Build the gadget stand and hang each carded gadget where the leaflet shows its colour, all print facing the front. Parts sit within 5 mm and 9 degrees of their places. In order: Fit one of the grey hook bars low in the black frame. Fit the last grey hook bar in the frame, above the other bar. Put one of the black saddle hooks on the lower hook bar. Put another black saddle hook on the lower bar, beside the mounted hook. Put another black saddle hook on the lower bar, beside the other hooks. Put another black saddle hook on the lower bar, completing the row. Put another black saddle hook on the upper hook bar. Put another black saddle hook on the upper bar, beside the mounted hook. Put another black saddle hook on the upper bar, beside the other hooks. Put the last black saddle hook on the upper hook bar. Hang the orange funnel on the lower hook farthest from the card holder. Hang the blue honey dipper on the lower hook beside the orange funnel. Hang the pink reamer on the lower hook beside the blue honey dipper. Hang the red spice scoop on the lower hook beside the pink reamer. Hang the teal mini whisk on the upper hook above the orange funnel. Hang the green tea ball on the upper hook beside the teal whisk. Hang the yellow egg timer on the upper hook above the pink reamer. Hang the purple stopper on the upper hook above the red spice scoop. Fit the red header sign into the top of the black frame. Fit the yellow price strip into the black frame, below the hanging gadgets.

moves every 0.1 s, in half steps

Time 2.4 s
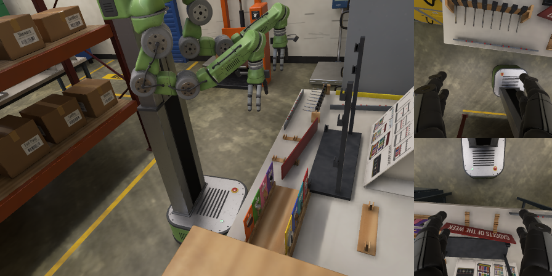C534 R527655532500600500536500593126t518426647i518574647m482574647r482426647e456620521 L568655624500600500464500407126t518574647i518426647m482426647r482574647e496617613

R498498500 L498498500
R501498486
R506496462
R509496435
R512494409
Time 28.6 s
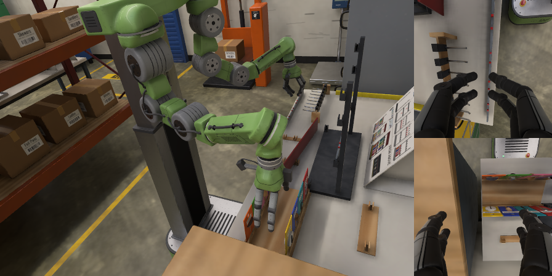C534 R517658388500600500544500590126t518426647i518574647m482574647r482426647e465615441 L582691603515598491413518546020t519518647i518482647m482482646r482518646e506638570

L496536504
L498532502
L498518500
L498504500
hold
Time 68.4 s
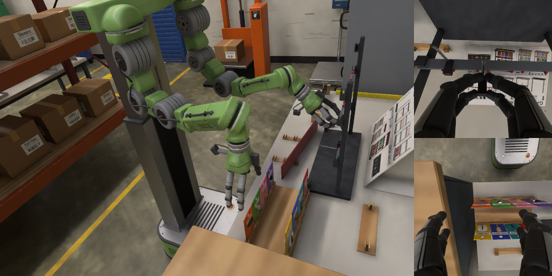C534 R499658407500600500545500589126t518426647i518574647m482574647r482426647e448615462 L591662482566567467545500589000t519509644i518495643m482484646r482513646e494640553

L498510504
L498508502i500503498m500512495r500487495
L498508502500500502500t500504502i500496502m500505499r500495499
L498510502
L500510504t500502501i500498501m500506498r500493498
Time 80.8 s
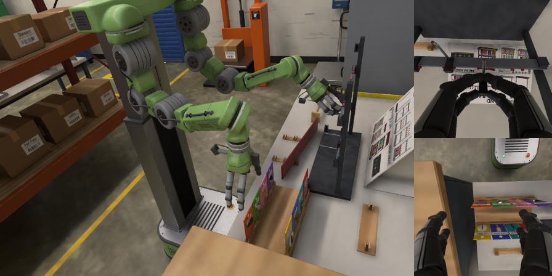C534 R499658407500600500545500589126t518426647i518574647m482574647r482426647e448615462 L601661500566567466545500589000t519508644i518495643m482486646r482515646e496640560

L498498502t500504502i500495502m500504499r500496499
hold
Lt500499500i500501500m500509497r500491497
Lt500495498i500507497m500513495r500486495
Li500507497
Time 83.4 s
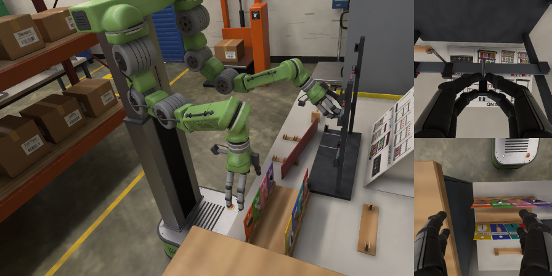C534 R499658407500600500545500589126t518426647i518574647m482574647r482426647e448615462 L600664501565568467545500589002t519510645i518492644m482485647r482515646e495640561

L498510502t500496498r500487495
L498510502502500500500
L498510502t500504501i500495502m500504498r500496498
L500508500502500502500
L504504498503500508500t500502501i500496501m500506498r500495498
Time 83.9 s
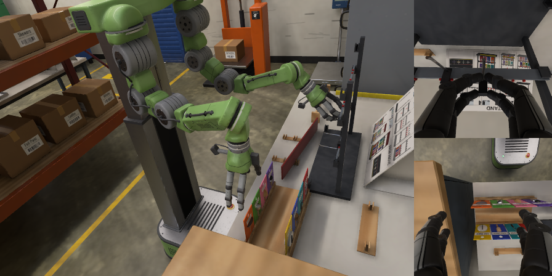C534 R499658407500600500545500589126t518426647i518574647m482574647r482426647e448615462 L600668501565569468545499589002t519510645i518492644m482485646r482515646e495641560

L508500497506500515500t500497499i500504498m500511496r500489496
L510498497512500523500t500495498i500507497m500514495r500487495
L508500497513500528500m500513495
L506502499513500526500r500487495
L504506498512500523500t500502501i500497501m500506498r500493498
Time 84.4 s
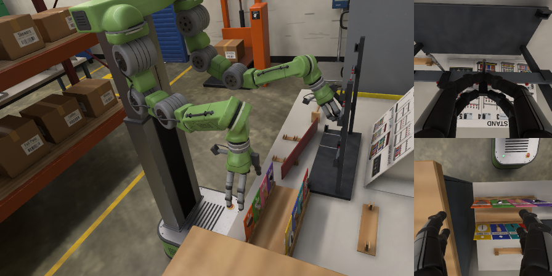C534 R499658407500600500545500589126t518426647i518574647m482574647r482426647e448615462 L602669500550583475545499589000t519508644i518495643m482486646r482515646e506633554

L502506500506500515500t500504501i500495502m500504499r500495499
L500508502503500508500t500503501
L498506502t500498499i500502499m500510496r500490496
Lt500495498i500507497m500513495r500486495
Lt500495498
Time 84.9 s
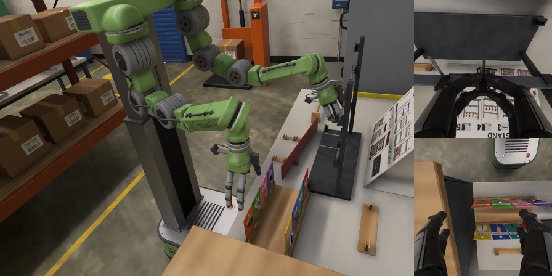C534 R499658407500600500546500589126t518426647i518574647m482574647r482426647e448615462 L603671499543588479545500589000t519508644i518493643m482486646r482515646e510629552

Lm500513495r500487495
Lt500502501i500497501m500507498r500493498
Lt500504502i500495503m500504499r500496499
Li500495502
Lt500499500i500501500m500508497r500492497
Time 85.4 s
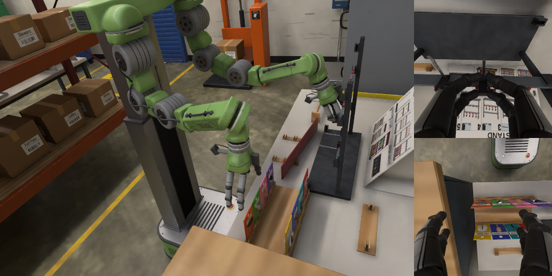C534 R499658407500600500545500589126t518426647i518574647m482574647r482426647e448615462 L603671499543588478545500589004t519511645i518491645m482485647r482515647e510629552

Lt500495498i500506497m500512495r500488495
Lt500497498i500504498m500510496r500490496
Lt500505501i500495501m500503499r500497499
Lt500511502i500488503m500496500r500503500
Lt500511502i500487503m500494500r500505500
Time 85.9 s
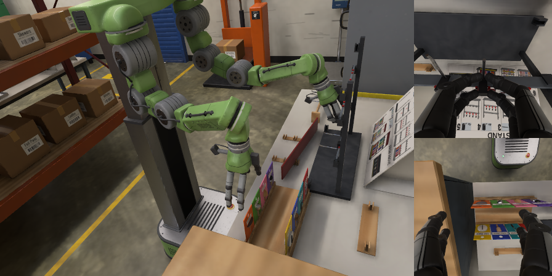C534 R499658407500600500545500589126t518426647i518574647m482574647r482426647e448615462 L603671499543588478545500589008t519513645i518489645m482485646r482516646e510629552

Lm500494500r500505500
hold
Lm500499500r500501500
hold
hold
L487478507
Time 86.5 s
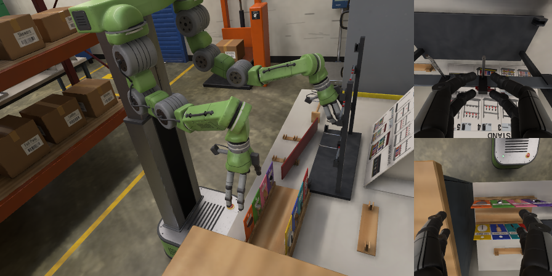C534 R499658407500600500545500589126t518426647i518574647m482574647r482426647e448615462 L603671499543588479545500589024t519520646i518481646m482479646r482520646e510629552

L478460516t500497500i500505499m500505499r500495499
L476462538t500498500i500501500m500502500r500498500
L481476562i500503499m500503499r500497499
L486494593500500500500i500499501m500500501r500501501
L494506618498500498500
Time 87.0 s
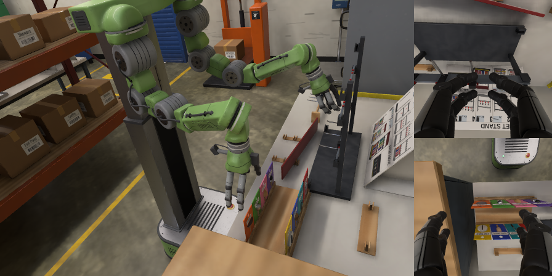C534 R499658407500600500545500589126t518426647i518574647m482574647r482426647e448615462 L598664512543587478545500589019t519518646i518483646m482482646r482518646e505632559

L500516633m500499501
L506520635
L512522634500500498500
L518524631
L520524631
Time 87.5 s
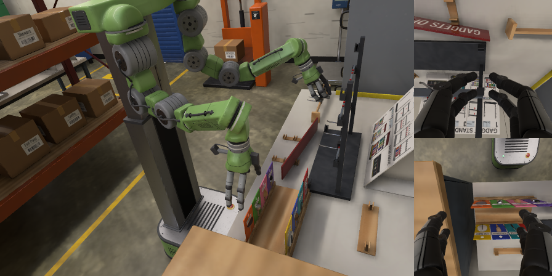C534 R499658408500600500545500589126t518426647i518574647m482574647r482426647e448615462 L601669548545586477546500589020t519518646i518482647m482482647r482519647e499637573

L522524631
L522526631500500498500
L520526631
L519528625500498498500
L516532614500498498500
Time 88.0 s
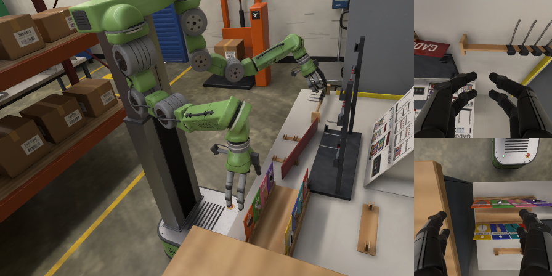C534 R499658408500600500545500589126t518426647i518574647m482574647r482426647e448615462 L608677583545586476546501589020t519518646i518482647m482482647r482519647e504637584

L513536590
L507538565500500498500
L502538538
L498538518500498498500
L497536506
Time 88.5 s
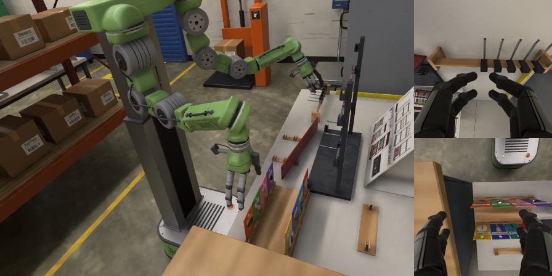C534 R499658408500600500545500589126t518426647i518574647m482574647r482426647e448615462 L610687599546585475546501589020t519518646i518482647m482482647r482519647e507637590

L498532502
L498518500
hold
hold
hold
hold
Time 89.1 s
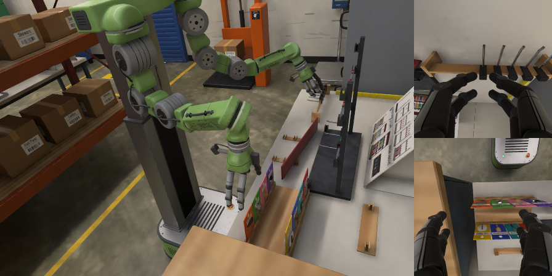C534 R499658408500600500545500589126t518426647i518574647m482574647r482426647e448615462 L610692599547585476545501589020t519518646i518482647m482482647r482519647e507638590

hold
hold
L498498498
hold
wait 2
L496512500
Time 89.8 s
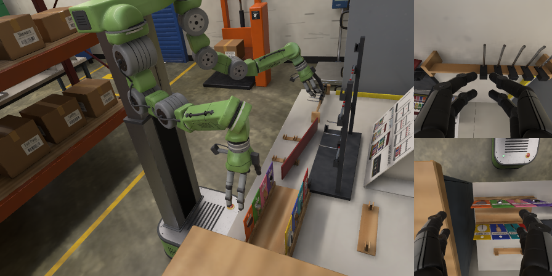C534 R499658408500600500545500589126t518426647i518574647m482574647r482426647e448615462 L610692599547585476545500589020t519518646i518482647m482482647r482519647e507638590

L496526500
L498530500500502498500
L498524500
L496520500
L494516497
